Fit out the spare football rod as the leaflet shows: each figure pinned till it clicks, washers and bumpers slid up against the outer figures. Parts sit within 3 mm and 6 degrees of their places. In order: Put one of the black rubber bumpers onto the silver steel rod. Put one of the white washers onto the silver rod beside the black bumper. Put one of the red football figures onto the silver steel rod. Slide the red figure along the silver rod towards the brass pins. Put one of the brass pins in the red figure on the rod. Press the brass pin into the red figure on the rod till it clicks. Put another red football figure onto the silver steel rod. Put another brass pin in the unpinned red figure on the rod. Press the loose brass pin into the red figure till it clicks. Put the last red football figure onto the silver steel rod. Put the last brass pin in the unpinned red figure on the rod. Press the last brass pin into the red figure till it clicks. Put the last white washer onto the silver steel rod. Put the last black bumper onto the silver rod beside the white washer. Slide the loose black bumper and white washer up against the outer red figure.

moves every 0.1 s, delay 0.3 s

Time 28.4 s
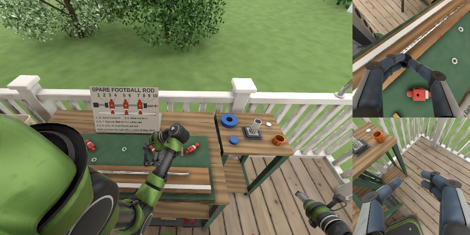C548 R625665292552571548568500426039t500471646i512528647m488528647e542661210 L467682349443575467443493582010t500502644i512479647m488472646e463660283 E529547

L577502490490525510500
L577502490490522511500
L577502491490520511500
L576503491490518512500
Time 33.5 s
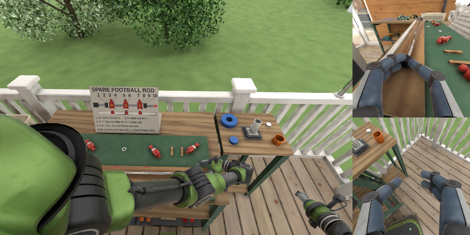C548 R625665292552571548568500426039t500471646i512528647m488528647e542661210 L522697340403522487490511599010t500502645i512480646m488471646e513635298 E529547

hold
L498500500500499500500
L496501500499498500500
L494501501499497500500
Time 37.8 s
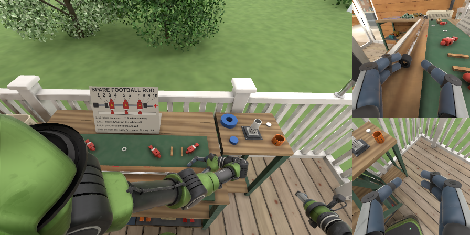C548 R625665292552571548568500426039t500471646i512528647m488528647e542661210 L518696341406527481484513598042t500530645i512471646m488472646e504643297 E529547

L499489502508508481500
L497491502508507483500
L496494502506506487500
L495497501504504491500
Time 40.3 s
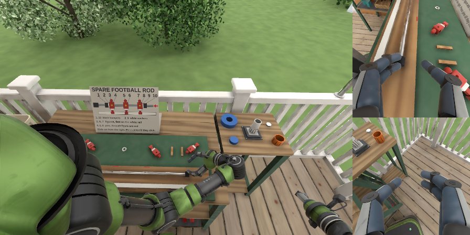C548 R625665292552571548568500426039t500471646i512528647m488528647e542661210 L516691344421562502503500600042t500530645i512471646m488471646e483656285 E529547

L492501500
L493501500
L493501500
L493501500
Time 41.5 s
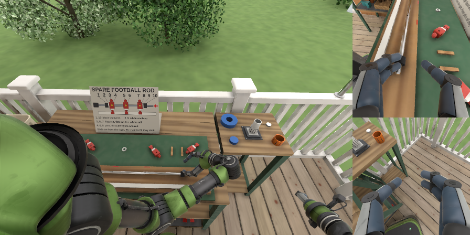C548 R625665292552571548568500426039t500471646i512528647m488528647e542661210 L510691344421562502503500600042t500530645i512471646m488471647e478657283 E529547

L501495499
L500489497500501498500
L498484495500501496500
L495482493500501495500
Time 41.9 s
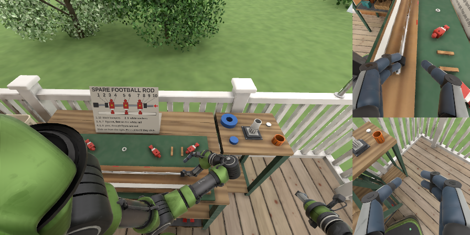C548 R625665292552571548568500426039t500471646i512528647m488528647e542661210 L510691344421562502503500600042t500530645i512471646m488471647e478657283 E529547

L493484493500501495500
L494490495500501496500
hold
hold
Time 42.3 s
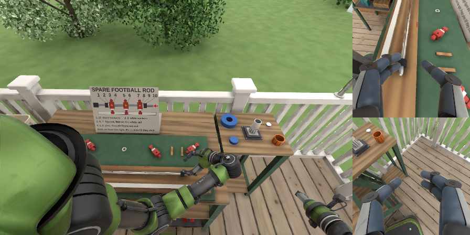C548 R625665292552571548568500426039t500471646i512528647m488528647e542661210 L510685342425566503504500600042t500530645i512471646m488471647e476658282 E529547

hold
hold
Lt500503501i500498501m500498501
Lt500514504i500487504m500487503
Lt500528504i500476503m500472503
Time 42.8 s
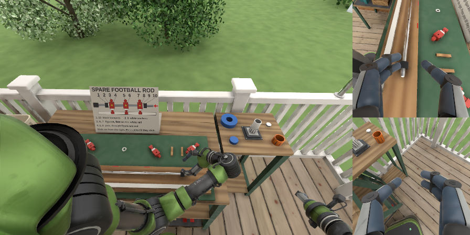C548 R625665292552571548568500426039t500471646i512528647m488528647e542661210 L509684342426567503504500600042t500530645i512471646m488471647e475659281 E529547

Lt500536500i500463500m500466500
Lt500532497i500466497m500468497
Lt500520496
hold
hold
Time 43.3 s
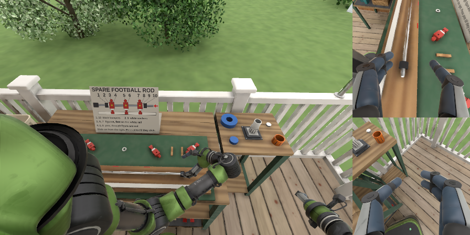C548 R625665292552571548568500426039t500471646i512528647m488528647e542661210 L509684342426567503504500600103t500561649i512442650m488441650e475659281 E529547

hold
L492500503500499498500t500492500i500508500m500507500
L483501507499497496500t500488500i500512500m500511500
L467501513498494493500t500489499m500510499
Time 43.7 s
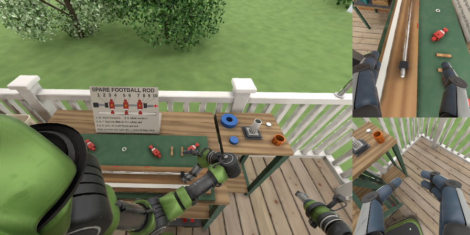C548 R625665292552571548568500426039t500471646i512528647m488528647e542661210 L509684342426567503504500600127t500575646i512426647m488427647e475659281 E529547

L453501519497491490500t500490499i500510499m500510499
L441501523497489488500t500489499i500510499m500510499
L436501526497488486500t500487501i500511500m500511500
L433501526498487485500t500487500i500512500m500512500
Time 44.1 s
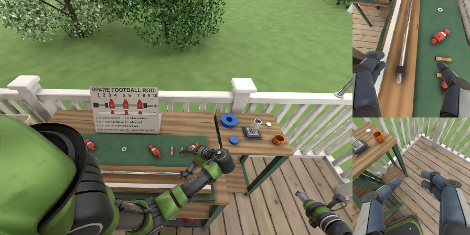C548 R625665293552571548568500426039t500471646i512528647m488528647e542661210 L500684345431572497499502600105t500561645i512439647m488439647e470660281 E529547

L433501526500487485500t500487495i500512497m500513497
L432501526502487485500t500488491i500512493m500512493
L432501526503487485500t500487485i500513487m500513486
L432501526504486484500t500489488i500512487m500512487
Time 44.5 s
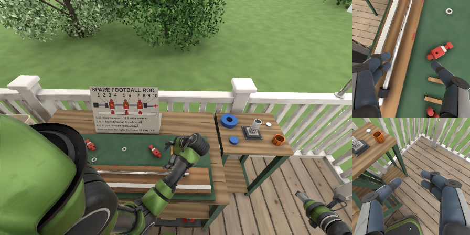C548 R625665292552571548568500427039t500471646i512528647m488528647e542661210 L480684354445582485485507599075t500546645i512454646m488454646e462661280 E529547

L432501526506486484500t500489493i500511491m500511491
L432502526508486485500t500500499i500499500m500499500
L432502526509486486500t500495498i500503498m500503498
L433505526510485486500t500498499i500503498m500502499
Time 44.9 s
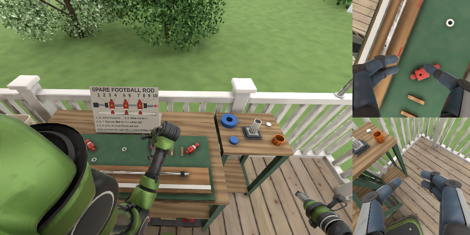C548 R625665292552571548568500427039t500471646i512528647m488528647e542661210 L458685364464591481471509595044t500531630i512470632m488470632e457661280 E529547

L434509525511484486500t500493497i500507496m500506497
L439517522513483486500t500499500i500503499m500503499
L446523519514483487500t500498500i500502500
L458524514513486490500t500501501i500500501m500500501
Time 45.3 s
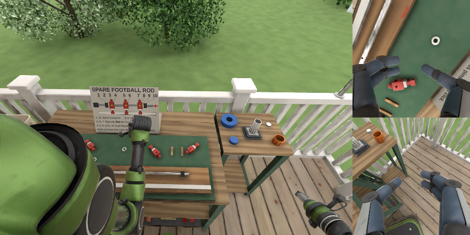C548 R625665292552571548568500427039t500471646i512528647m488528647e543661210 L436687373484598485456506589037t500527629i512473630m488473630e454661284 E529547

L471521510510489493500
L484514506
L493508503503497498500
hold
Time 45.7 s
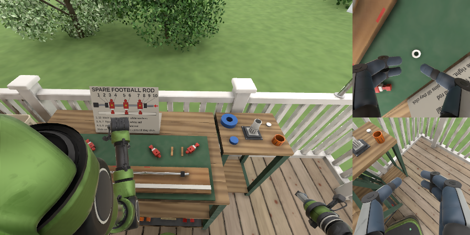C548 R625664292552571548568500426039t500471646i512528647m488528647e543661210 L421693379498600497442501581035t500526629i512475630m488474631e451660285 E529547

hold
L500501499
hold
hold
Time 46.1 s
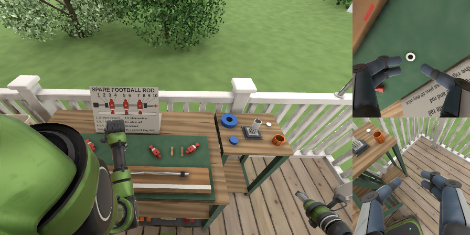C548 R625664292552571548568500426039t500471646i512528647m488528647e543661210 L420695380500600500439500580035t500526629i512475631m488474631e450660285 E529547

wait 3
L501504500
L502508500
L503515499
L503520499
L503523499
L502522500
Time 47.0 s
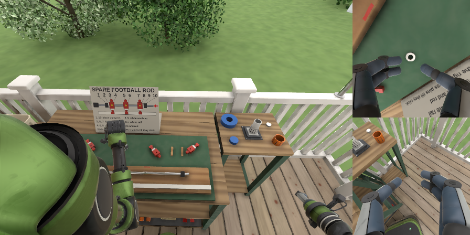C548 R625664292552571548568500426039t500471646i512528647m488528647e543661210 L420697380500600500440500580035t500526629i512475631m488474631e450661284 E529547

L501519500
L500515500
L500511499
L500507499
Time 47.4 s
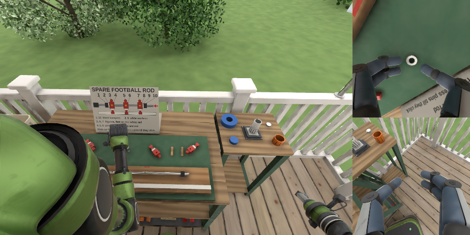C548 R625664292552571548568500426039t500471646i512528647m488528647e543661210 L421704380500600499440501580035t500526629i512475631m488474631e451661283 E529547

hold
hold
hold
Lt500496500i500504500m500505500
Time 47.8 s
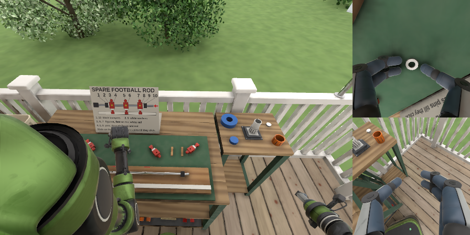C548 R625664292552571548568500426039t500471646i512528647m488528647e543661210 L421707380500600500439500580035t500526629i512475631m488474631e451661282 E529547

Lt500495500i500505500
Li500505500m500505500
Lt500495500i500505500m500505500
Lt500495500i500505500m500505500
Lt500495500i500505500m500505500
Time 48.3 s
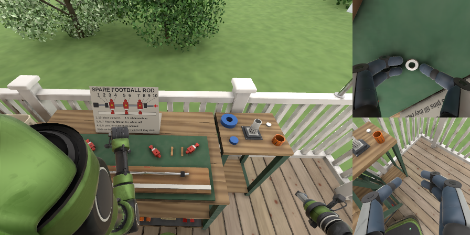C548 R625664292552571548568500426039t500471646i512528647m488528647e543661210 L421707380500600500440500580028t500522629i512478631m488478631e451661282 E529547

Lt500495500i500505500m500505500
Lt500495500i500505500m500505500
Lt500499500i500501499m500501499
L500502499t500498498i500502498m500502498
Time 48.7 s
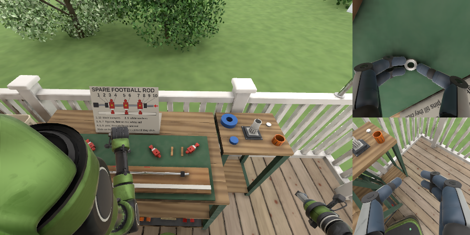C548 R625664292552571548568500426039t500471646i512528647m488528647e543661210 L421707380500600500440500580017t500517629i512483631m488483631e451661282 E529547

Lt500498498i500503498m500503498
hold
Lt500497499m500504499
hold
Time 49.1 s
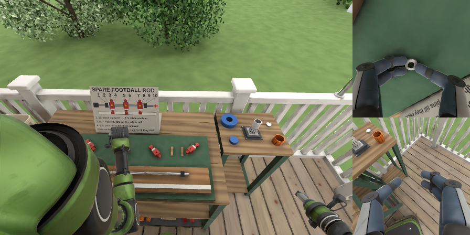C548 R625665293552571548568500426039t500471646i512528647m488528647e542661210 L421707380500600500440500580014t500515629i512484631m488484631e451661282 E529547

L500503500i500504498
hold
hold
hold
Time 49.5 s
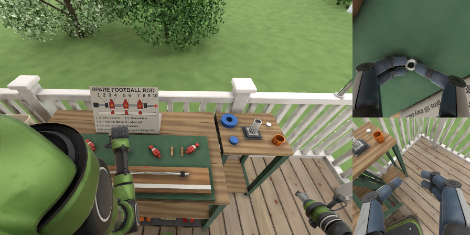C548 R625665292552571548568500426039t500471646i512528647m488528647e543661210 L421707380500600500440500580014t500515628i512484631m488485631e451661282 E529547

hold
hold
L500500500
L500498500
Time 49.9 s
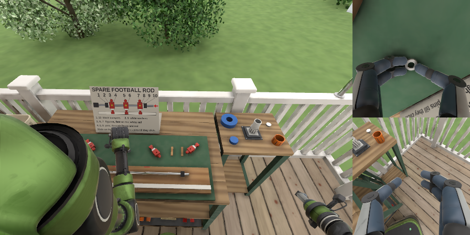C548 R625665293552571548568500426039t500471646i512528647m488528647e542661211 L421707380500600500439500580014t500515628i512484631m488484631e451661283 E529547

L500493500
L500486500
L500475499
L502467498500500501500
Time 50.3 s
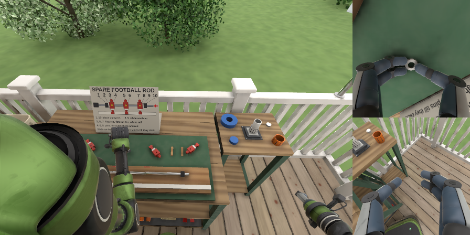C548 R625665293552571548568500426039t500471646i512528647m488528647e542661210 L421707380500600500439500580014t500516629i512485630m488485631e451661283 E529547

L511463495499502503500
L523464491498504505500
L540471485496508508500
L553480479494511510500
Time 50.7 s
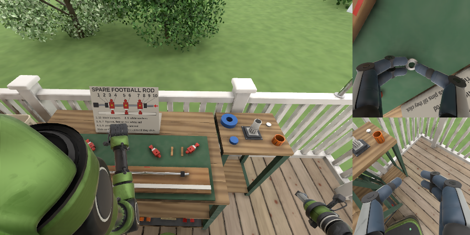C548 R625664292552571548568500426039t500471646i512528647m488528647e543661210 L422698380500600500440500580014t500516629i512485630m488485631e451661283 E529547

L563489475491514511500
L568495474490515512500
L570500473488516512500
L571501473488517513500
